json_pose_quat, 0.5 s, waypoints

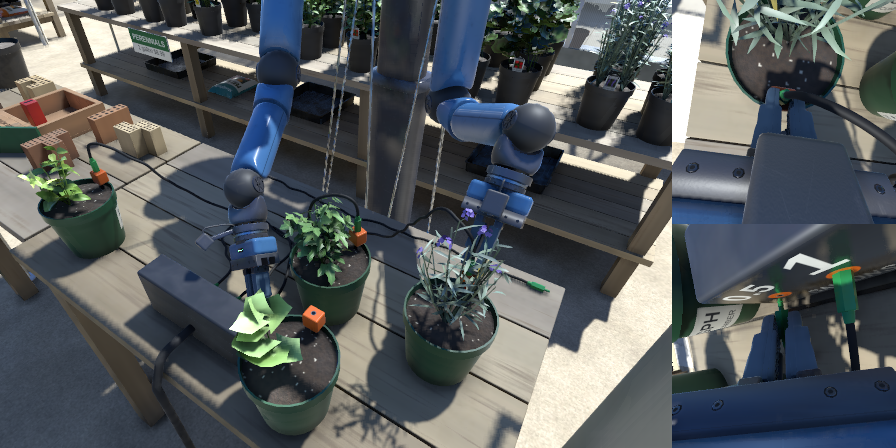R 629 112 59, 50 53 -68, 0 -79 -61, 11. L 430 415 185, 60 0 -80, 0 -100 0, 11. Base. Camera 946 491 669, -63 -42 -65, -56 83 0
{"right": {"position": [0.629, 0.112, 0.059], "rotation": [0.313, -0.914, 0.084, -0.245], "gripper": 0.011}, "left": {"position": [0.430, 0.415, 0.185], "rotation": [0.001, 0.949, -0.001, 0.316], "gripper": 0.011}, "base": [0.000, 0.000, 0.000]}

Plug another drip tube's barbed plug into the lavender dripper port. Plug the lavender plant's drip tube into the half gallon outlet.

{"right": {"position": [0.639, 0.111, 0.059], "gripper": 0.000}, "left": {"position": [0.431, 0.416, 0.186], "rotation": [0.002, 0.946, 0.000, 0.325], "gripper": 0.024}}
